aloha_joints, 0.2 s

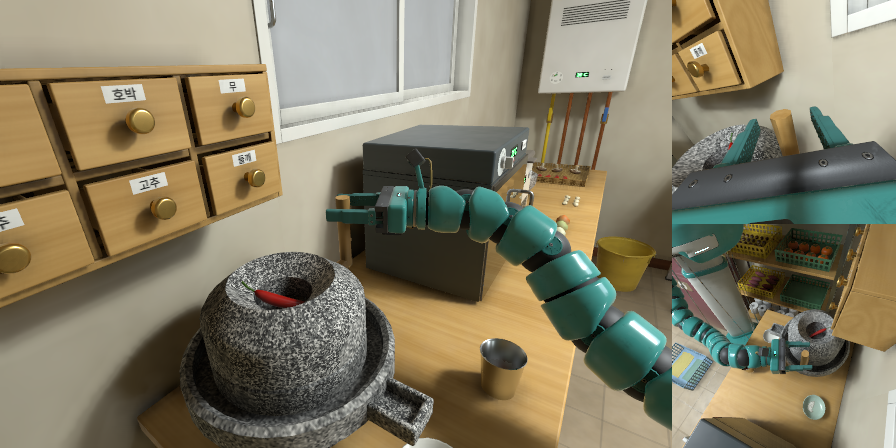R joints -2 20 -19 17 36 -20 139, 734 309 312, 37 93 0, 93 -37 0, 70. Torso joints 553. Camera 151 381 525, 92 -10 -39, -14 -99 -6
[-0.029, 0.349, -0.331, 0.295, 0.633, -0.350, 2.423, 0.64, 0.553]

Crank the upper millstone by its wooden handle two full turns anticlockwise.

[-0.032, 0.346, -0.331, 0.302, 0.620, -0.354, 2.432, 0.64, 0.553]
